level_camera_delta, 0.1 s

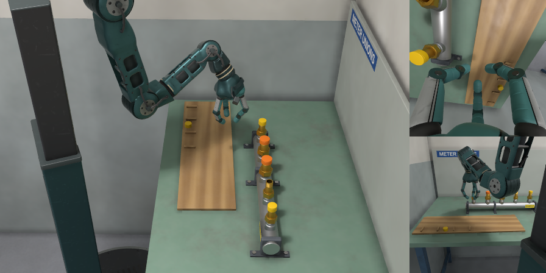R 78 989 1437, 0 100 -1, -94 0 33, 34, tips 0 -25 152, 22 13 152, -22 12 152. Base. Camera 1960, 0 60 80, 100 0 0

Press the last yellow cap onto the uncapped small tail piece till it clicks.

R466524536501484500501t500500500i501500500m499500500 B500500500
